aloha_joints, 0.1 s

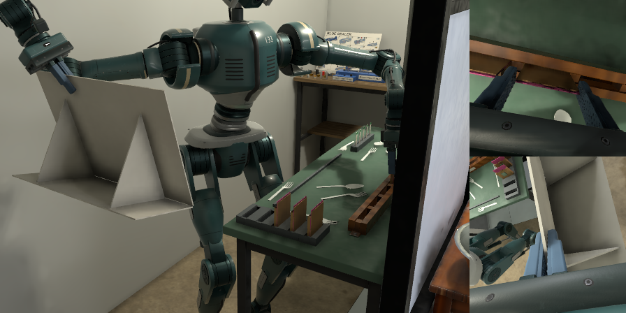R joints 118 107 -76 87 -64 115 -30, 259 -557 392, 37 46 -81, 48 -84 -26, 3. L joints 62 69 -78 109 71 -78 70, 421 348 80, 8 4 -100, 49 -87 0, 79. Torso joints 408. Base. Camera 1429 -716 623, -84 42 -34, 45 89 -1
[1.081, 1.207, -1.361, 1.896, 1.241, -1.358, 1.227, 0.72, 2.056, 1.874, -1.323, 1.516, -1.117, 2.007, -0.517, 0.03, 0.408, 0.000, 0.000, 0.000]

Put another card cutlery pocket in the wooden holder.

[1.103, 1.218, -1.342, 1.914, 1.263, -1.392, 1.225, 0.79, 2.058, 1.877, -1.322, 1.515, -1.112, 2.005, -0.518, 0.00, 0.408, 0.000, 0.000, 0.000]
